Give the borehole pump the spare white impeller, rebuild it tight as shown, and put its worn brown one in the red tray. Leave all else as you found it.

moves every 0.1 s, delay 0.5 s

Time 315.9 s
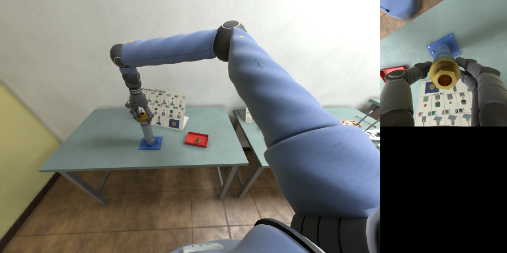C541 R428623402499600500411499546049t500464676i515535678m485536678e534518381 E484541

R500498498500507499500e496494497
R500498499500507500500e497492497
R501498498500507500500e497492497
R500498498500507500500e496493497
R500498499500507499500e495494497
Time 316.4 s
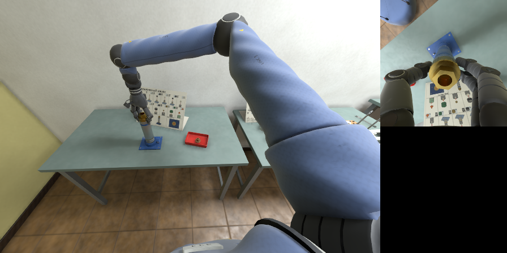C541 R428623402499600500418500557049t500464676i515535678m485536678e533514380 E484541

R500498499500507499500e495495497
R500498498500507500500e497496498
R501498498500506500500
Re496498499
R500498499500503500500
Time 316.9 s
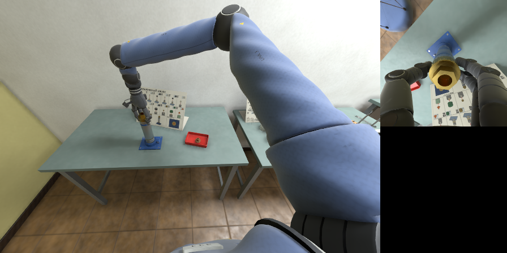C541 R428623402499600500426500567049t500464676i515535678m485536678e532509378 E484541

R500498499500503500500e496499499
R500498498500503499500e496498498
R500498498500503499500e496499499
R500498499500503500500e498501500
R501498499500503500500
